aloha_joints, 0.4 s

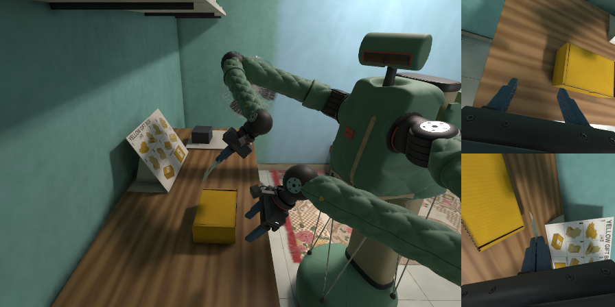R joints 113 31 -109 124 61 -91 25, 716 -57 223, 66 -25 -71, 67 -25 70, 0. L joints 78 68 -75 126 73 -63 44, 714 267 169, 49 -32 -81, -33 -93 17, 70. Torso joints 583. Base. Camera 939 815 689, -26 -86 -44, -96 29 0
[1.357, 1.184, -1.301, 2.198, 1.272, -1.103, 0.762, 0.64, 1.971, 0.537, -1.904, 2.168, 1.063, -1.587, 0.430, 0.00, 0.583, 0.000, 0.000, 0.000]

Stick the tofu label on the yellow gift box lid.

[1.358, 1.182, -1.301, 2.199, 1.269, -1.106, 0.765, 0.64, 1.923, 0.379, -1.925, 2.090, 0.980, -1.620, 0.520, 0.00, 0.583, 0.000, 0.000, 0.000]
